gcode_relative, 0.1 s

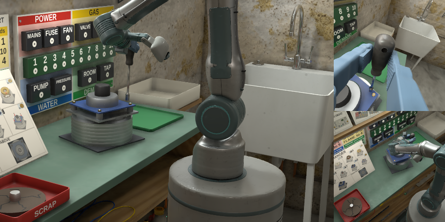R 407 -219 330, 8 -93 -36, -100 -8 -2, 31. Base. Camera -357 1470 632, 34 -90 -27, -93 -36 4

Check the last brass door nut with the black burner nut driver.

G91 G1 X9.6 Y-12.8 Z-0.7 A0.5 B-1.7 C3.4 S0.0
